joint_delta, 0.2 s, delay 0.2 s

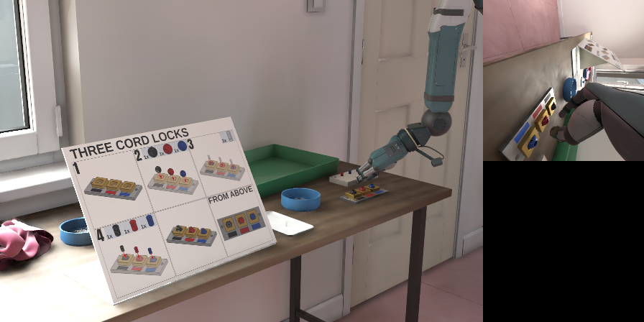R joints -7 44 135 -53 -58, 537 41 52, 53 -45 -72, 64 77 -1, 11, tips 15 28 125, 15 66 126, 6 43 74. Torso joints 605. Base. Camera 551 1752 563, 18 -95 -27, -98 -18 0

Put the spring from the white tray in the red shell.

R500432460688651501t500500500i499500500m500500500 B500500500
